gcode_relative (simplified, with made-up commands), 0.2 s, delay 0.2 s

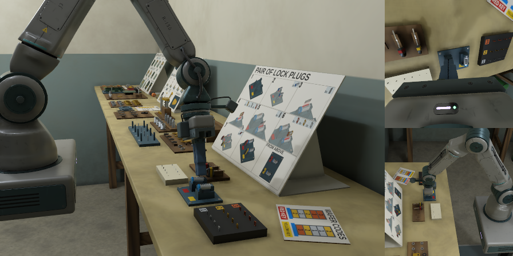R 451 -154 48, 0 -30 -95, 1 -95 30, 1. Camera 205 -948 331, 27 94 -22, 96 -27 0

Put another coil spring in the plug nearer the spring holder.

G91 G1 X0.4 Y0.2 Z-0.3 A-0.1 B0.0 C0.0 S11.8
